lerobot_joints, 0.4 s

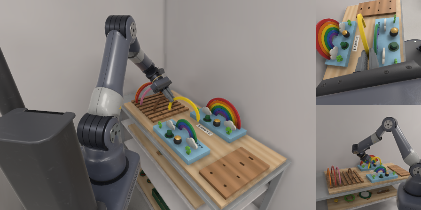R joints 6 44 80 135 -84 131, 464 -202 192, -38 -66 -65, -86 50 0, 8. Torso joints 533. Base. Camera -393 -279 640, 86 15 -49, 17 -99 -1
{"j1.pos": 6.4, "j2.pos": 43.9, "j3.pos": 80.4, "j4.pos": 135.3, "j5.pos": -83.6, "j6.pos": 130.6, "grip.pos": 7, "t1.pos": 532.9, "forward.pos": 0.0, "left.pos": 0.0, "turn_left.pos": 0.0}

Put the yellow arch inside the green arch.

{"j1.pos": 13.2, "j2.pos": 48.4, "j3.pos": 77.7, "j4.pos": 140.2, "j5.pos": -87.3, "j6.pos": 137.4, "grip.pos": 0, "t1.pos": 532.9, "forward.pos": 0.0, "left.pos": 0.0, "turn_left.pos": 0.0}
